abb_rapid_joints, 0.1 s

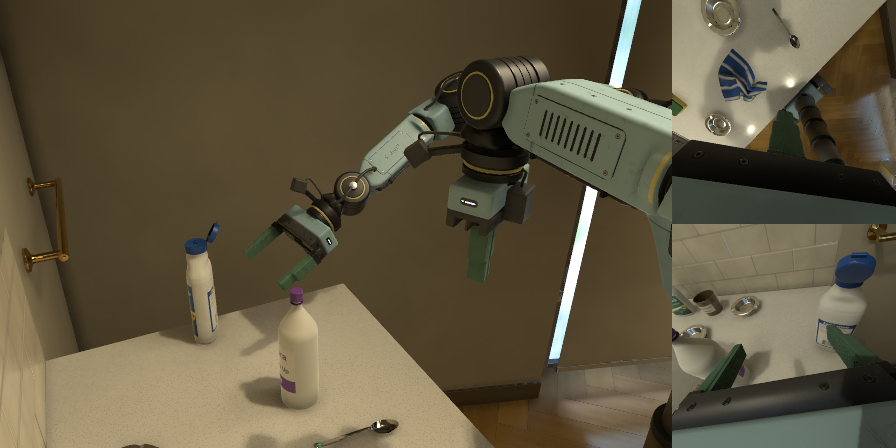R joints 56 87 -85 97 -44 -2 126, 502 -509 1088, 88 14 -46, 19 -98 5, 110. L joints 103 -6 -84 81 -78 96 -154, 368 -119 1257, 0 -1 -100, -88 -47 1, 0. Torso joints 454. Camera 760 305 1588, -39 -81 -44, -90 44 0
T_ROB_R: MoveAbsJ [55.8,87.1,-84.8,96.7,-43.7,-1.8,125.9], vmax, fine, tool0;
T_ROB_R: g_MoveTo 110.0;
T_ROB_L: MoveAbsJ [103.2,-5.9,-84.4,80.7,-77.5,95.6,-154.0], vmax, fine, tool0;
T_ROB_L: g_MoveTo 0.0;
Set_torso [453.5];

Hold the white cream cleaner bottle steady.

T_ROB_R: MoveAbsJ [59.8,87.0,-90.2,96.8,-42.9,-4.9,126.4], vmax, fine, tool0;
T_ROB_L: MoveAbsJ [103.1,-5.9,-84.5,80.7,-77.6,95.6,-153.9], vmax, fine, tool0;
